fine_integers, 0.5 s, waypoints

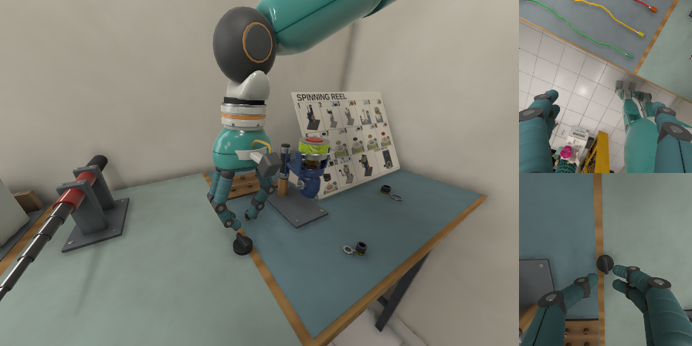R 357 -216 80, 2 5 -100, 25 97 5, 19, tips 0 -19 146, 12 18 147, -12 17 147. L 290 343 337, 1 0 -100, 10 -100 0, 126, tips 0 75 145, 12 -74 147, -12 -74 147. Base. Head -46 26. Camera 172 -66 271, 63 -65 -43, -72 -70 0
35706,-21647,7959,3964,31066,841,1909,0,-1858,14568,1152,1790,14682,-1151,1734,14675,29020,34250,33713,31351,1512,137,12610,0,7514,14544,1152,-7409,14653,-1151,-7409,14653,0,0,0,-8002,4486

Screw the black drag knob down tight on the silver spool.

35903,-20758,4800,2701,31245,835,1934,0,-1795,14487,1152,1826,14693,-1151,1770,14686,29019,34256,33706,31349,1513,133,12610,0,7516,14543,1151,-7410,14652,-1152,-7410,14652,-4,1,0,-7997,4486
